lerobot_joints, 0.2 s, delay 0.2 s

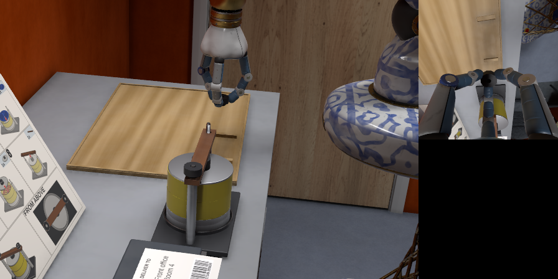R joints -2 23 27 112 -15 47 -108, 441 168 947, 1 -1 -100, -81 58 -1, 24, tips 0 -19 146, 18 11 145, -17 10 145. Torso joints 535. Base. Camera 309 1409 1459, 11 -89 -44, -99 -14 5
{"j1.pos": -1.8, "j2.pos": 23.3, "j3.pos": 26.7, "j4.pos": 112.3, "j5.pos": -14.6, "j6.pos": 47.4, "j7.pos": -108.0, "grip.pos": 17, "thumb_x.pos": 0.0, "thumb_y.pos": -18.8, "thumb_z.pos": 146.0, "index_x.pos": 17.6, "index_y.pos": 10.6, "index_z.pos": 145.4, "middle_x.pos": -17.5, "middle_y.pos": 10.2, "middle_z.pos": 145.3, "t1.pos": 534.6, "forward.pos": 0.0, "left.pos": 0.0, "turn_left.pos": 0.0}

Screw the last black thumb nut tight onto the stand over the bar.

{"j1.pos": -7.4, "j2.pos": 27.0, "j3.pos": 32.0, "j4.pos": 103.1, "j5.pos": -17.5, "j6.pos": 54.7, "j7.pos": -115.5, "grip.pos": 6, "thumb_x.pos": 0.0, "thumb_y.pos": -8.1, "thumb_z.pos": 141.5, "index_x.pos": 5.6, "index_y.pos": 1.6, "index_z.pos": 139.4, "middle_x.pos": -4.4, "middle_y.pos": 2.6, "middle_z.pos": 139.0, "t1.pos": 534.6, "forward.pos": 0.0, "left.pos": 0.0, "turn_left.pos": 0.0}
